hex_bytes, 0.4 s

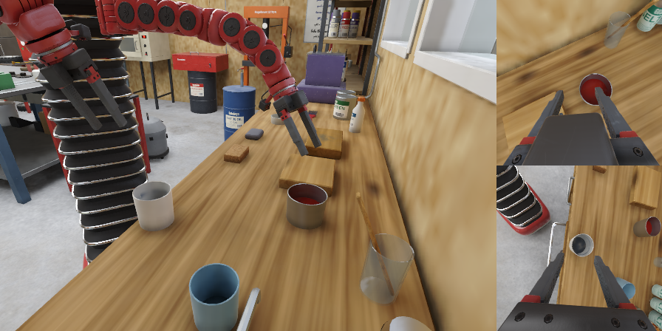R -286 177 535, 28 93 25, 94 -21 -27, 56. L 161 262 627, 45 81 -37, -64 1 -77, 59. Camera 442, 1 45 89, 100 -2 0

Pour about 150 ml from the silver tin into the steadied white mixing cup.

8497D79B7745987B2A5F68027FD83180B8257D5566
